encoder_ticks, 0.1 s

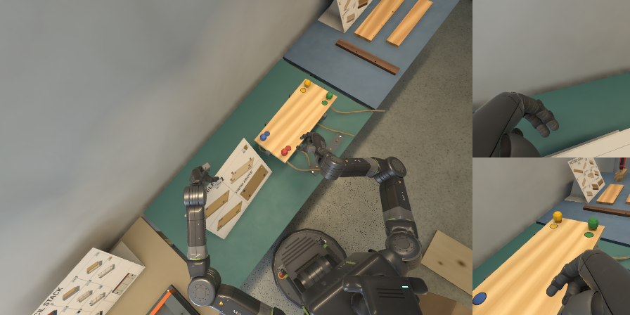R joints 59 44 -41 120 26 -103 116, 539 -240 1113, 58 33 -74, 50 -87 0, 17, tips 15 24 125, 15 69 126, 7 44 74, -10 41 66, -22 39 60. L joints 97 32 -74 67 80 -77 67, 642 154 1154, -5 -50 -86, -91 -33 24, 45, tips 15 -17 124, 24 -77 125, 7 -76 125, -10 -41 64, -22 -39 58. Torso joints 327. Base. Camera 289 112 2162, 33 -8 -94, -57 -81 -13
2722,2550,1578,3416,2346,875,3366,17,15,24,125,15,69,126,7,44,74,-10,41,66,-22,39,60,3153,2408,1204,2806,2954,1174,2807,45,15,-17,124,24,-77,125,7,-76,125,-10,-41,64,-22,-39,58,327,0,0,2048

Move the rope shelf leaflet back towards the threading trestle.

2729,2549,1580,3417,2350,868,3364,17,15,24,124,15,70,126,6,44,73,-10,41,65,-21,39,59,3203,2430,1186,2856,2984,1144,2843,45,15,-17,124,24,-76,125,7,-77,125,-10,-41,64,-22,-39,59,323,0,0,2048
